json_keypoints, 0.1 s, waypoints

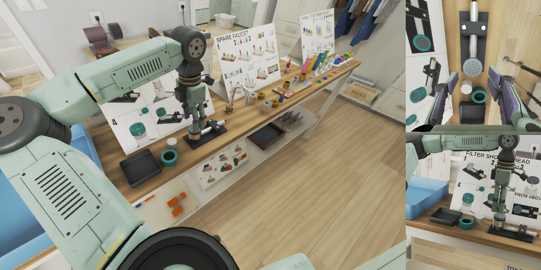R 653 -143 953, 0 0 -100, -95 -30 0, 62. Camera 231 -28 1340, 64 -23 -73, -34 -94 0
{"arm": {"points": [653.5, -142.9, 1073.1, 692.4, -130.4, 953.0, 613.7, -154.9, 953.2]}}

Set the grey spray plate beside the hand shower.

{"arm": {"points": [655.8, -148.8, 1053.1, 695.4, -137.0, 933.1, 616.6, -161.0, 933.1]}}
